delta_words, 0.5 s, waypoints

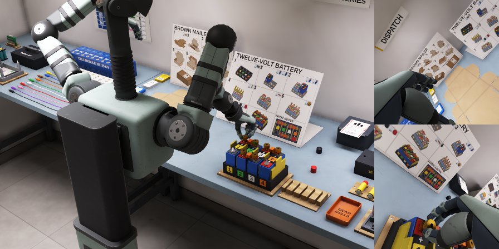R 157 960 1568, 0 100 1, 89 0 45, 13, tips 14 26 104, 21 51 106, 5 53 105, -9 36 47. L -256 688 1867, 0 100 0, -63 0 -78, 81, tips 13 10 103, 18 -89 104, 3 -89 105, -11 -90 102. Base. Camera 1087, -3 50 87, 100 6 0

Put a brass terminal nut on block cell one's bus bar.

R right 1 cw 66 close 13t502518494i497489496m500492497r500500500 L right 0 B500500500
